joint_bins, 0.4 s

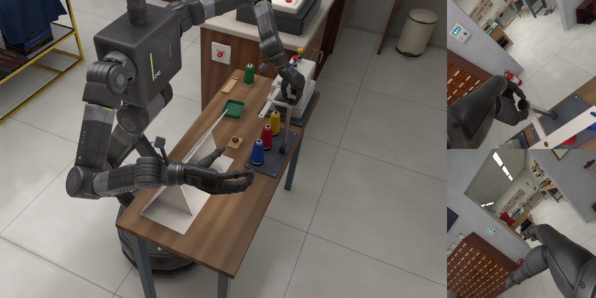R joints 12 48 19 109 -94 45 -121, 502 -353 486, 46 88 -7, 89 -46 6, 96, tips 15 -12 123, 21 106 124, 4 106 125, -13 107 122, -28 104 102. L joints 106 52 -115 113 -124 56 -111, 502 206 291, 4 1 -100, -99 10 -4, 12, tips 11 -27 125, 19 -64 126, 7 -45 69, -10 -42 62, -22 -41 56. Torso joints 386. Base. Camera 748 -1006 1240, -28 64 -71, 91 42 3

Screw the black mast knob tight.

128 128 128 128 128 128 128 255 128 128 128 128 128 128 128 128 128 128 128 128 128 128 128 128 128 128 128 128 128 128 0 125 125 128 131 131 128 128 128 128 128 128 128 128 128 128 128 128 128 128
